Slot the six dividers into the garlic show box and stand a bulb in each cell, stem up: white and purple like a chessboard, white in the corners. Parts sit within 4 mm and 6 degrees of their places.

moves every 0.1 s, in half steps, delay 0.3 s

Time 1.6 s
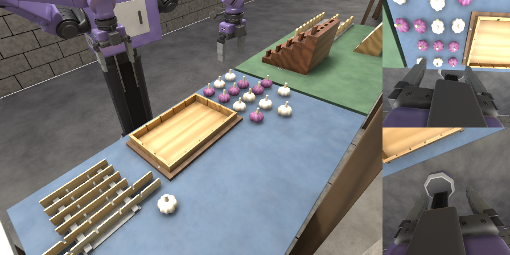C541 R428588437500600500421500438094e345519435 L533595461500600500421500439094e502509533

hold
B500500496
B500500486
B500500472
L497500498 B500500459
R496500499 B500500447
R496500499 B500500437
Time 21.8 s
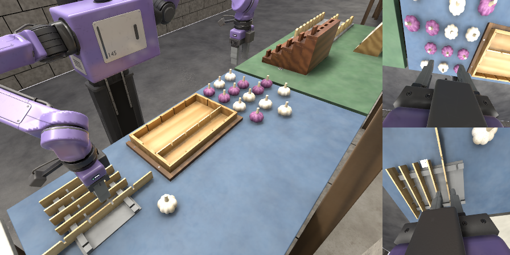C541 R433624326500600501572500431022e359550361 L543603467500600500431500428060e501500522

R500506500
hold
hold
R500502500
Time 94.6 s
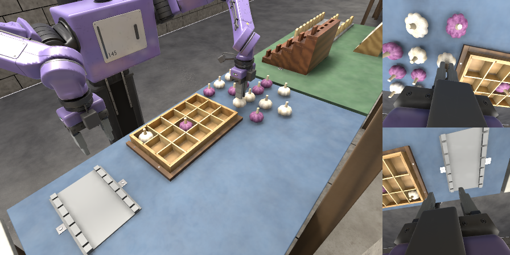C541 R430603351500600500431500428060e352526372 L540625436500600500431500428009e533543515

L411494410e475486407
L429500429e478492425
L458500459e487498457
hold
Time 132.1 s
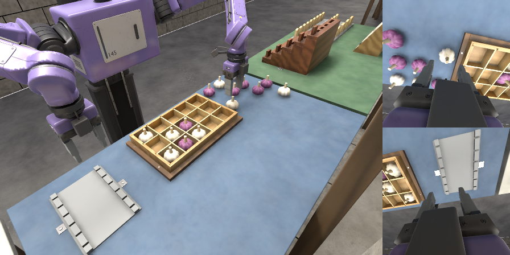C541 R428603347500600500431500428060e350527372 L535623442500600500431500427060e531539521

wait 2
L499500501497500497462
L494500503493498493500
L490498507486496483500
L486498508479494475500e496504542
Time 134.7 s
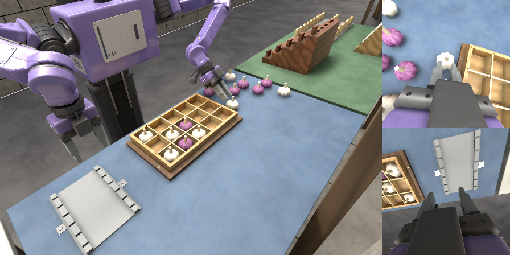C541 R428603347500600500431500428060e350527372 L530632444556572459441500419022e533548529

hold
hold
hold
hold
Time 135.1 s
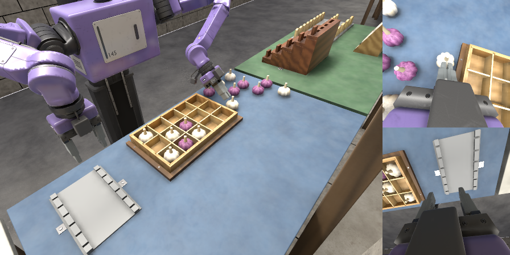C541 R428603347500600500431500428060e350527372 L530632444556572459441500419004e533548529

L501500501500500500525
hold
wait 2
L496496501
L491488505501500501500
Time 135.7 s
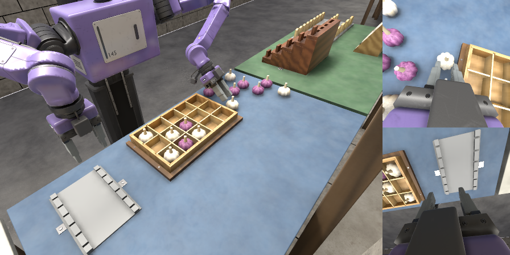C541 R428603347500600500431500428060e350527372 L530632444556572459441500419029e533548529

L490480507504500507500
L490474507510500513500
L496476504515500519531
L503478500519500526500
L510482493522500532500
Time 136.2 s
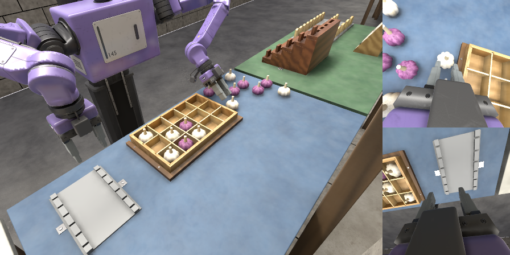C541 R428603347500600500431500428060e350527372 L529631445555573459441500419029e533547530

L513482490525500535500
L513482490526500536500
L512482492526500536500
L510480490525500535500e498484474
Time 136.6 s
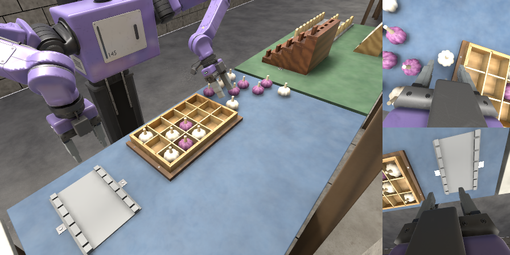C541 R428603347500600500431500428060e350527372 L529627445544584468441500419060e531542533

L510480490525500535500e501490469
L510480490525500535500e502492465
L510482493523500533500e502494462
L509484495521500527500e501496463
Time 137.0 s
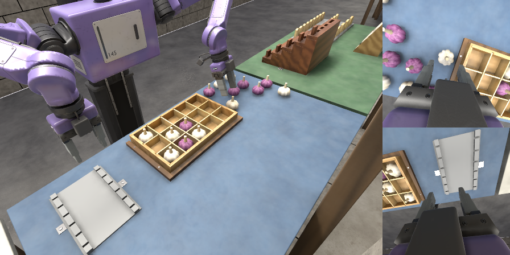C541 R428603347500600500431500428060e350527372 L531624444525595482441500419060e530537529

L504486496515500522500
L503492497510500513500
hold
hold
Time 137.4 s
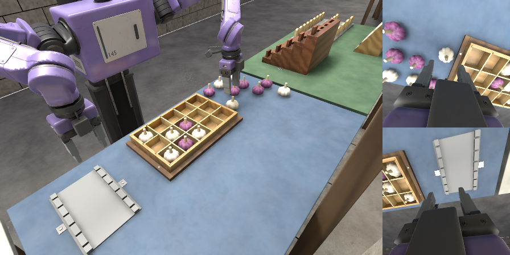C541 R428603347500600500431500428060e350527372 L533620442506600496441500419060e530536523

hold
hold
hold
hold
hold
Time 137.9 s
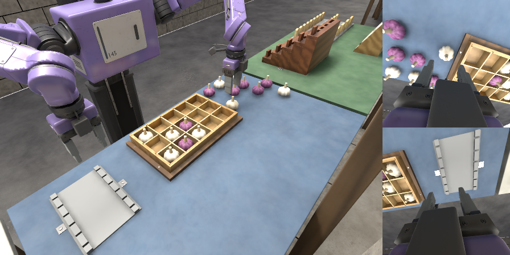C541 R428603347500600500431500428060e350528372 L534619442500600500441500419060e530536521

L499500501497498497462
L494500503495498491500
L491502505488498481500
L488504508482496473500
L486504511480496467500
L483504511477496464500e495496532
L481504509477496464500e497500528
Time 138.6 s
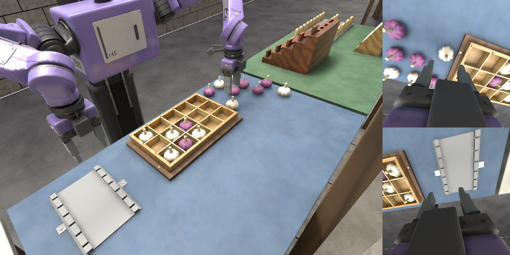C541 R428603347500600500431500428060e350528372 L533620442505600497441500419060e530535522

L481504509475496465500
L483504508475496465500
L484504510477496464500
L484504510475496463500
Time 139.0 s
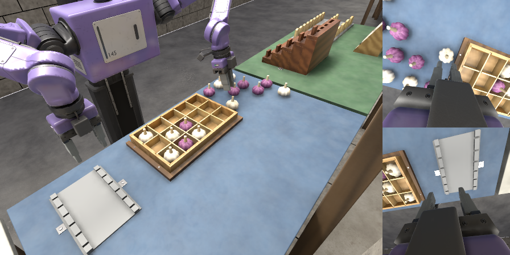C541 R428603347500600500431500428060e350527372 L530620444526595484444502417022e529534528

L483508508477496464500
L486518505478496471500
L493530501484496477500
L507544496489498486500
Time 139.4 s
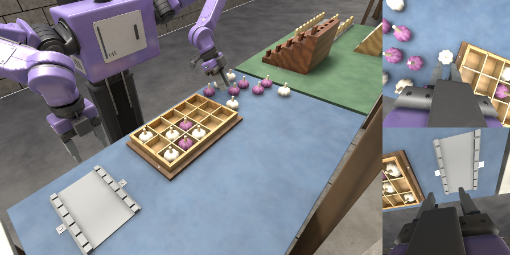C541 R428603347500600500431500428060e350527372 L527621446546584472446501416022e529534529

L517550489
L521544488
L520532489
L513516493
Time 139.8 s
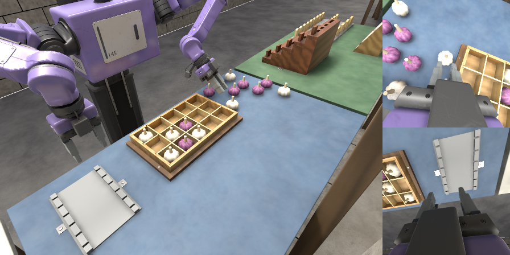C541 R428603347500600500431500428060e350527372 L526626446559572464448500414022e531537522

L506506497
hold
hold
L500500500500500500485
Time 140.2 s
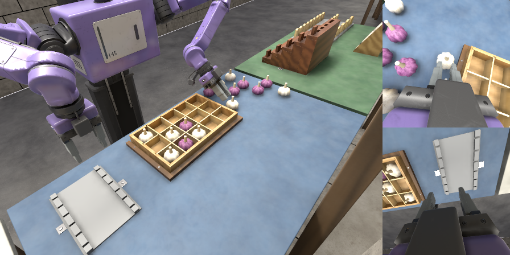C541 R428603347500600500431500428060e350527372 L529632444560571464448500415022e532540519

hold
hold
hold
hold
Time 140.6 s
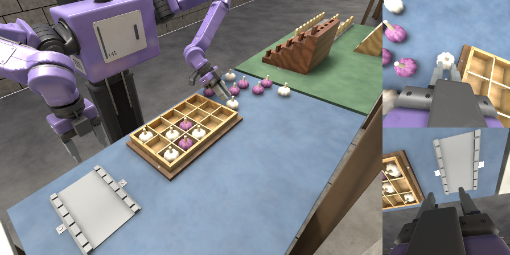C541 R428603347500600500431500428060e350527372 L530632444560571464448500415005e532540519

hold
L500500500500500500525
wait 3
L497496503
L491488505501500501500
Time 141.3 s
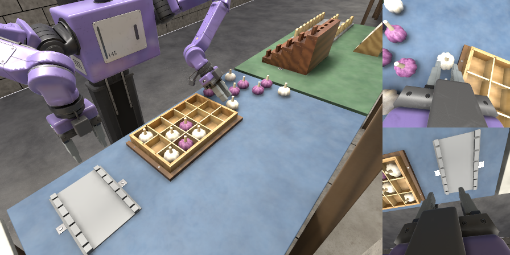C541 R428603347500600500431500428060e350527372 L530632444560571464448500415028e532540519

L488480508504500507500
L490474507508500514500e492482530
L496474504512500521531e491478537
L503478497518500527500e491478531
L510482493520500533500e490476521
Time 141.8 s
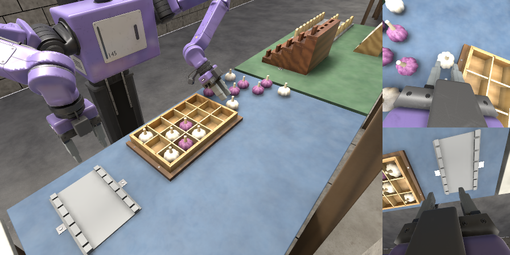C541 R428603347500600500431500428060e350527372 L528631445559573464448500415028e531539520

L513484490522500537500e490478513
L513482490522500537500e491482505
L512480492522500537500e494488497
L512480492522500537500e497492491
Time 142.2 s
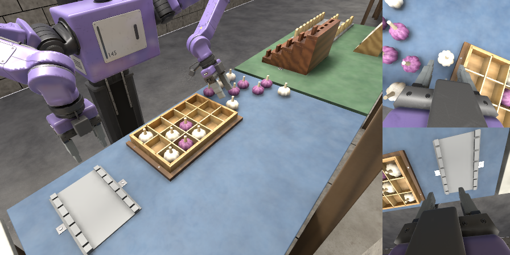C541 R428603347500600500431500428060e350527372 L529627445547584472448501415059e530535525

L513480493522500537500e499496482
L512482492522500534500e502500479
L510482493520500533500
L509484495518500530500
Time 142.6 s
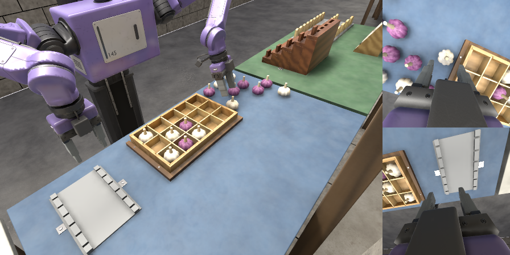C541 R428603347500600500431500428060e350527372 L531624443527595484448500415059e529532525

L506486494514500523500
L503490497508500514500
L501496499504500507500
hold
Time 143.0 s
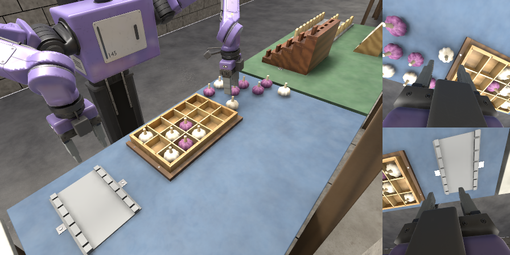C541 R428603347500600500431500428060e350527372 L533620442507600496448500415059e529533521

hold
hold
hold
hold
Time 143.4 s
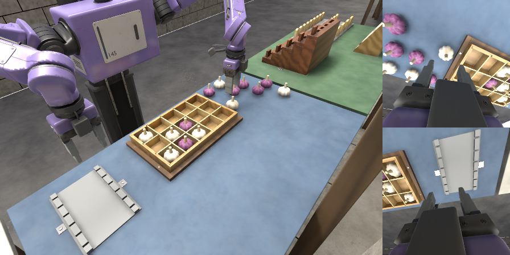C541 R428603347500600500431500428060e350527372 L533619442500600500448500415059e529533519

hold
L503516500500500500472
L504534499
L506554497
L506560497e512528483
L503554500
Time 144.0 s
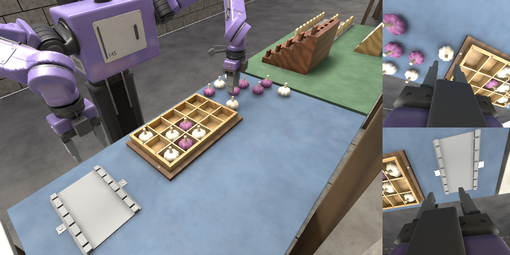C541 R428603347500600500431500428060e350527372 L534621442500600500448500415031e529533519

L501538501
L500520500
hold
hold
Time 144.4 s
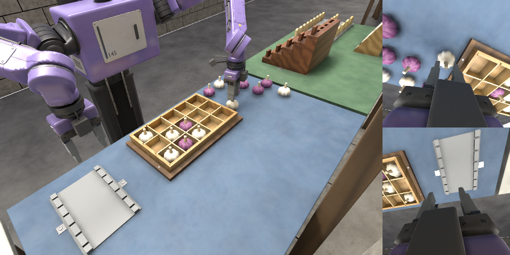C541 R428603346500600500431500428060e350527372 L534631441500600500448500415031e531537516

L500500500
L500500500500500500475
hold
hold
hold
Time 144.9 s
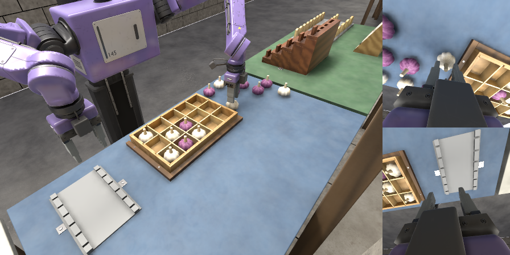C541 R428603347500600500431500428060e350527372 L534632441500600500448500415031e531538515

hold
L500500500500500500497
L500490500
L500476500
L490450496
L475424485500504500500e487468507
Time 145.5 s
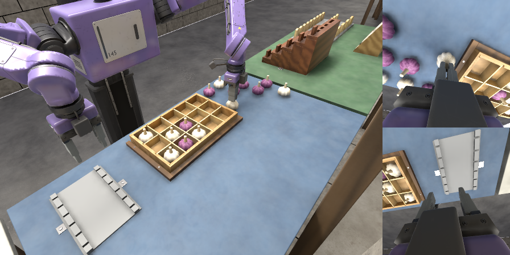C541 R428603347500600500431500428060e350527372 L535632441500600500448500415008e531538515

L447420468500510500500e483462488
L416438450500514500500e481464460
L397466438500518500500e479470434
L386486432500518500500e476476420
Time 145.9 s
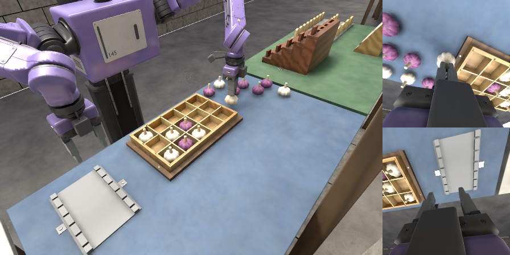C541 R428603347500600500431500428060e350527372 L532623440500600500447500415008e530535516

L388500432500518500500e476486415
L394508438500518500500e475492416
L412520449499516501500
L433534462499512501500
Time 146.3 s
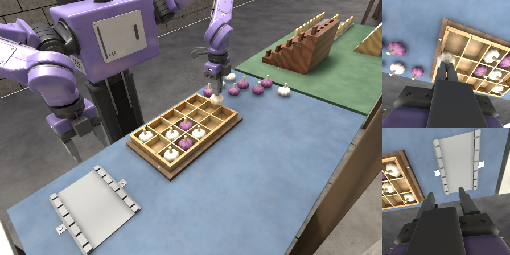C541 R428603347500600500431500428060e350527372 L514617429500600500438500421008e526529507

L460548475
L480558488
L494554497e505530479
L499544501
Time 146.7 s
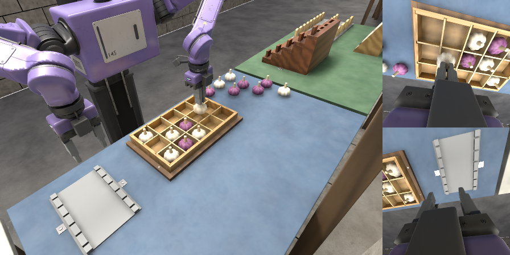C541 R428603347500600500431500428060e350527372 L499621420500600500432500427008e522528493

L500526500
L500514500500502500500
L500504500500502500524
hold
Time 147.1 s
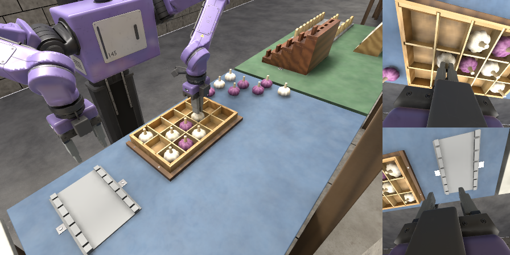C541 R428603347500600500431500428060e350527372 L498630419500600500431500427008e522533488

hold
hold
hold
L500500500
